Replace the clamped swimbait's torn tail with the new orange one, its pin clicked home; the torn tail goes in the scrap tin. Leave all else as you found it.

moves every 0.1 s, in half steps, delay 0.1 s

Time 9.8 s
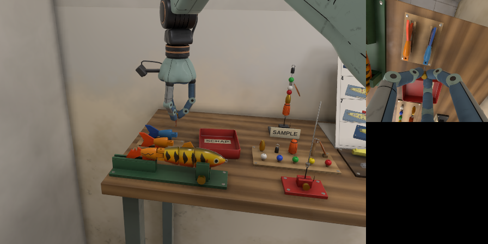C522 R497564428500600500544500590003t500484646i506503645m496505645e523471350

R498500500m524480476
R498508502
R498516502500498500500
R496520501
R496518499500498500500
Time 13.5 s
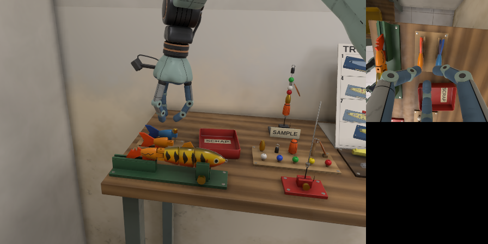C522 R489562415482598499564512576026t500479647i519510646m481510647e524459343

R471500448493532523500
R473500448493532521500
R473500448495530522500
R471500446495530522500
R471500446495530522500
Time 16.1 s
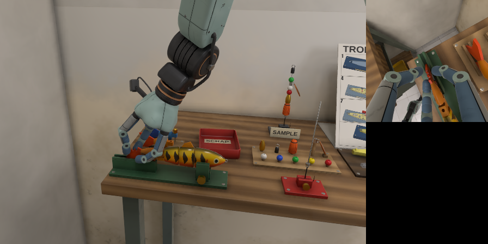C522 R475573391451587509583543537018t500485647i515508647m484509647e524451335

Rt500506500m506497500
Rt500506500i495497500m507497499
Rt500506500i494497500m508497499
Rt500501499i499499499m508497498
Rm509497498
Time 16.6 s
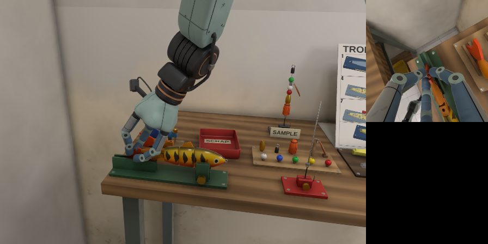C522 R475573391451587509583543537006t500490647i511507648m491505647e524451334

Rm507497499
Rt500506498i492495497m505498498
Rt500512495i484491492m512494492
Rt500518491i476487485m519490485
Rt500518489i476486483m521489483
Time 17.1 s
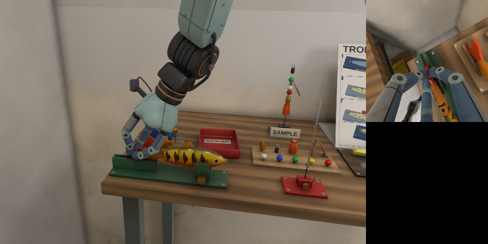C522 R475573391451587509583543537001t500493646i510506647m494503646e524451335

Rt500517490m520489485
hold
hold
R492500501
R483500504
R479500503
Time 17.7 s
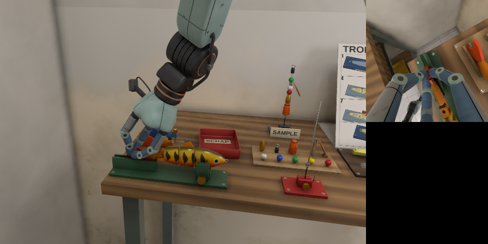C522 R473573392451587509583543537000t500494646i510506647m494503646e523451335

R479496503
R486472502
R496444501
R505420507500504502500
R516412516500510502500
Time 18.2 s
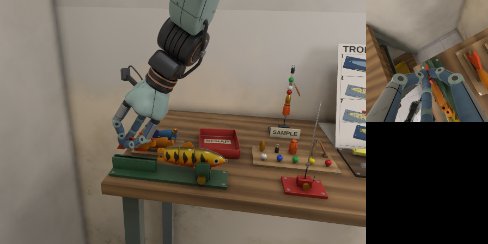C522 R471560393451586510583544535000t500494646i510506647m494503646e524446330

R546442532500520500500
R574478550500532500500
R587498560498538500500
R587502560500538500500
R587502560500538498500
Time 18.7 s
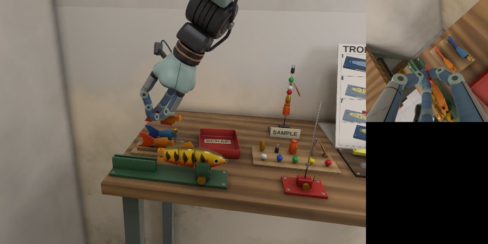C522 R489555406455586522589544511000t500494646i510506647m494503646e532443329

R589504558500538498500
R587510558500536500500
R585518558502534500500
R581532557502528498500
R576544552500522498500
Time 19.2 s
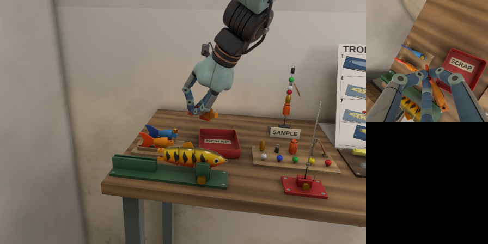C522 R515560424465586536588544481000t500494646i510506647m494503646e539447335

R561544542500516498500
R544536530500510500500
R524520515500506500500
hold
hold
